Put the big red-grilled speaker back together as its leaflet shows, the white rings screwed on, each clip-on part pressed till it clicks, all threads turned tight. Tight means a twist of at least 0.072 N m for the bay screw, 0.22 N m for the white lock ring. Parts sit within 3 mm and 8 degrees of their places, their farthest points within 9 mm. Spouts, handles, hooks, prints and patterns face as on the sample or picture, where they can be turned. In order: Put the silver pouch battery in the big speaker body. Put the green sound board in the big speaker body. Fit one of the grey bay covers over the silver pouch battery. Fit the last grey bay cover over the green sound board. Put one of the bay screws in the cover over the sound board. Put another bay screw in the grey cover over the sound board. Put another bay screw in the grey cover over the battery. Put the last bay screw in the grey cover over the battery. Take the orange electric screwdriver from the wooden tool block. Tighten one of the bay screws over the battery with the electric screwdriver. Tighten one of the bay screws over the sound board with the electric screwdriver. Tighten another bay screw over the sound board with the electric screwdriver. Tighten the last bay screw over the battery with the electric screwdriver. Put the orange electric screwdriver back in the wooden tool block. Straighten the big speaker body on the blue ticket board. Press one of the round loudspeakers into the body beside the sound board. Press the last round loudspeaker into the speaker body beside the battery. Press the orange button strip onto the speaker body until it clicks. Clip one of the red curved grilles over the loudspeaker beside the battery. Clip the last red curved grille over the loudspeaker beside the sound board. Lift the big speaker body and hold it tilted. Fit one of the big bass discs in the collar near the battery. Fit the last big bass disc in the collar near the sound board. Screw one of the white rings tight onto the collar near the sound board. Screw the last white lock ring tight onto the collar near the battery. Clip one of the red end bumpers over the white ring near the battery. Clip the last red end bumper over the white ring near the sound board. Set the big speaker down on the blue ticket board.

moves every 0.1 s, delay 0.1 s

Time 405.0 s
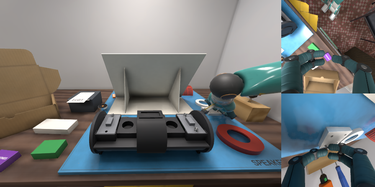C523 R593558348553566553458466584000t500490629i512508630m488506630e617489276 L429518276500600501433500426015t500517629i512485631m488485631e371460229 E491523

R499500499
R499500499
hold
hold
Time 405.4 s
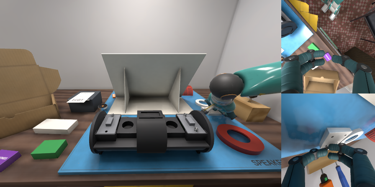C523 R592558347553566553458466584000t500490629i512509631m488506630e616489276 L429518276500600501433500426015t500517629i512485631m488485631e371460229 E491523

Rt500501500i500499500
Rt500500499i500499500
Rt500498500i500502500m500502500
Rt500497500i500503500m500503500
